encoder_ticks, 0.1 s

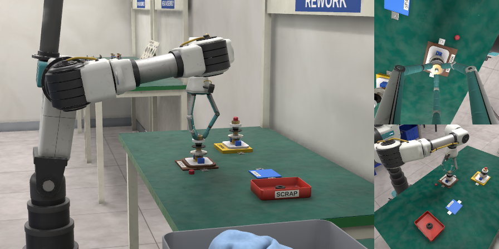R joints 108 -1 -95 73 -79 88 90, 511 186 102, 0 0 -100, -96 28 0, 24, tips 0 -18 198, 16 10 199, -16 9 199. Torso joints 248. Camera -47 -1779 533, 25 95 -19, 97 -26 0
3272,2038,971,2879,1147,3053,3067,24,0,-18,198,16,10,199,-16,9,199,248

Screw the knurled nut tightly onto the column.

3271,2040,978,2880,1145,3059,2982,11,0,-19,198,17,10,199,-17,9,199,248
